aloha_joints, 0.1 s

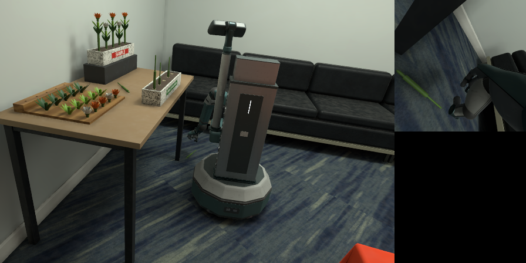R joints -35 83 82 -27 -34, 553 334 143, 31 -19 -93, 49 87 -1, 17, tips 17 24 106, 17 70 108, 6 44 74. Torso joints 188. Base. Camera -1659 235 1281, 90 3 -43, 8 -99 11
[-0.605, 1.445, 1.438, -0.463, -0.585, 0.18, 0.017, 0.024, 0.106, 0.017, 0.070, 0.108, 0.006, 0.044, 0.074, 0.188, 0.000, 0.000, 0.000]

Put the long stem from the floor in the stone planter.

[-0.662, 1.578, 1.296, -0.474, -0.607, 0.18, 0.017, 0.024, 0.106, 0.017, 0.070, 0.108, 0.006, 0.044, 0.074, 0.188, 0.000, 0.000, 0.000]
